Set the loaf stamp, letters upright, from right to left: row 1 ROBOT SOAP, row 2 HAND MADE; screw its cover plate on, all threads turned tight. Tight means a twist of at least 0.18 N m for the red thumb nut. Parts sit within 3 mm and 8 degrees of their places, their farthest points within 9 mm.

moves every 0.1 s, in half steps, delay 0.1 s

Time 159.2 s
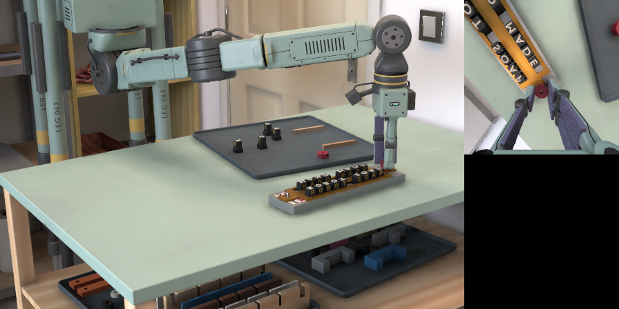C518 R576621613500600500497500600023e490574635

hold
hold
R500498500500496500500
R500492500500486500500
R500484500500468500500
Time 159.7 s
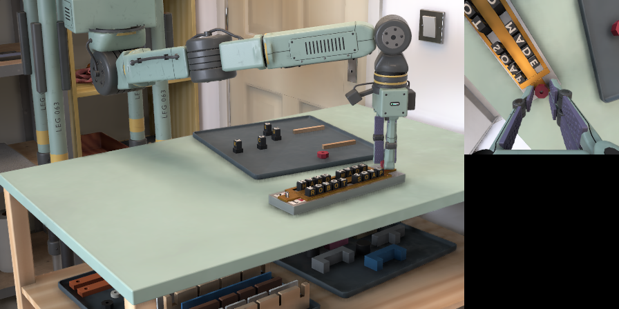C518 R576621613500600500496500600028e490574635

R500486500500436500500
R500492500500408500500
R500498500500392500500
R500500500500388500500
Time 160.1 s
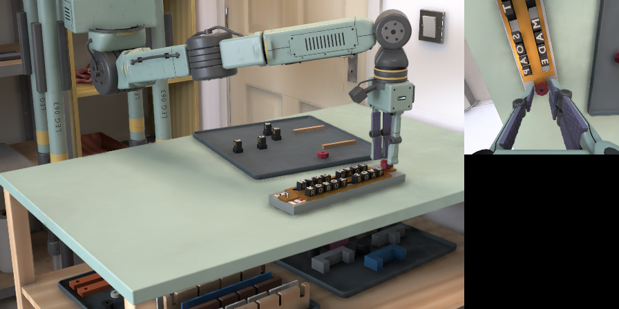C518 R576619613500600500455500590028e490573636

R500500500500388500500
R500500500500388500500
R500500500500386500500
R500500500500388500500
